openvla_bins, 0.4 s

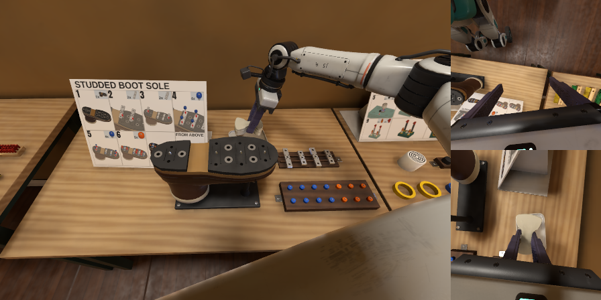R 90 -86 679, -23 61 75, 4 -77 64, 27. L -453 63 223, 0 62 79, -95 24 -19, 128. Base. Head -18 52. Camera 1303, 0 -62 -79

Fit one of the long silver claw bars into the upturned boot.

135 143 173 131 102 102 44 128 128 128 128 128 128 255 128 128 128 128 128
